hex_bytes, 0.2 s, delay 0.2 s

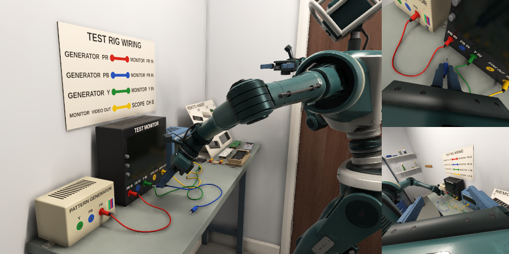R 381 -39 1290, -83 7 -56, -56 0 83, 110. L -92 351 838, -62 78 -4, -5 1 100, 11. Base. Camera 427, 0 19 98, 100 -1 0

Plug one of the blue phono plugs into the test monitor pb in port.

8008008008008008000008458278BE6CA807961FFF800800800
